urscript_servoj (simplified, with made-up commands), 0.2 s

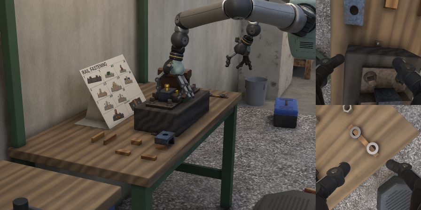R joints 115 37 -128 136 -68 -28 -45, 470 -212 191, 45 -10 -89, -61 -76 -23, 54, tips 0 -37 145, 23 102 129, 0 34 147, -23 103 129. L joints 119 59 -133 93 -72 -1 -56, 549 494 201, 12 20 -97, 99 4 13, 72, tips 0 46 145, 23 -102 130, 0 -44 147, -23 -102 129. Torso joints 732. Base. Camera -225 2271 752, 40 -87 -30, -91 -42 0
right: servoj([2.0143, 0.6491, -2.2351, 2.3756, -1.1819, -0.4836, -0.7854])
right: rq_move(147)
right: set_thumb([0.000, -0.037, 0.145])
right: set_index([0.023, 0.102, 0.129])
right: set_middle([0.000, 0.034, 0.147])
right: set_ring([-0.023, 0.103, 0.129])
left: servoj([2.0745, 1.0380, -2.3158, 1.6284, -1.2486, -0.0092, -0.9819])
left: rq_move(110)
left: set_thumb([0.000, 0.046, 0.145])
left: set_index([0.023, -0.102, 0.130])
left: set_middle([0.000, -0.044, 0.147])
left: set_ring([-0.023, -0.102, 0.129])
set_torso([0.732])
set_base([0.000, 0.000, 0.0000])

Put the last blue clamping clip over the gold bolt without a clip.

right: servoj([1.9120, 0.6614, -2.2290, 2.3709, -1.1824, -0.6117, -0.9395])
right: set_index([0.023, 0.103, 0.129])
right: set_middle([0.000, 0.035, 0.147])
right: set_ring([-0.023, 0.104, 0.128])
left: servoj([1.9652, 1.0493, -2.2869, 1.5392, -1.2511, -0.0353, -1.0809])
left: set_thumb([0.000, 0.045, 0.145])
left: set_index([0.023, -0.103, 0.129])
left: set_ring([-0.023, -0.103, 0.130])
set_base([0.000, 0.000, -0.0001])
